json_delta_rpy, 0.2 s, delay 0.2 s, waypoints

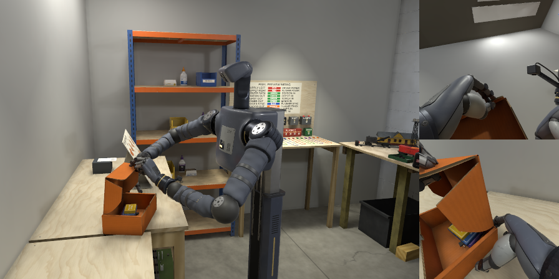R 520 -179 57, -2 66 -75, 100 3 0, 87, tips 15 -4 124, 24 98 125, 6 97 125, -10 41 66, -22 39 59. L 511 -117 221, 71 -69 -12, -11 6 -99, 0, tips 15 -40 123, 24 -51 124, 7 -53 125, -10 -42 56, -22 -42 51. Base. Camera 768 1199 607, -42 -89 -20, -91 42 1

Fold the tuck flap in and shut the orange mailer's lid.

{"right": {"position": {"x": 0.1, "y": -0.7, "z": -1.2}, "rotation": {"roll": 0.0, "pitch": 0.1, "yaw": 0.1}, "grip": 0.89, "thumb": {"thumb_x": -0.4, "thumb_y": 0.1, "thumb_z": 0.0}, "index": {"index_x": 0.8, "index_y": -2.3, "index_z": 0.6}, "middle": {"middle_x": 0.0, "middle_y": 0.2, "middle_z": 0.0}, "ring": {"ring_x": 0.0, "ring_y": 0.1, "ring_z": -0.4}, "little": {"little_x": 0.5, "little_y": 0.1, "little_z": -1.6}}, "left": {"position": {"x": 1.8, "y": -0.8, "z": -18.0}, "rotation": {"roll": -0.1, "pitch": 0.3, "yaw": -3.7}, "thumb": {"thumb_x": -0.1, "thumb_y": 0.6, "thumb_z": -0.2}, "index": {"index_x": -0.6, "index_y": -0.6, "index_z": 0.3}, "middle": {"middle_x": 0.1, "middle_y": -0.4, "middle_z": 0.0}, "ring": {"ring_x": 0.1, "ring_y": 0.4, "ring_z": 0.0}, "little": {"little_x": 0.8, "little_y": 1.0, "little_z": 0.7}}, "base": {"forward": 0.1, "left": 0.0, "turn_left": 0.0}}
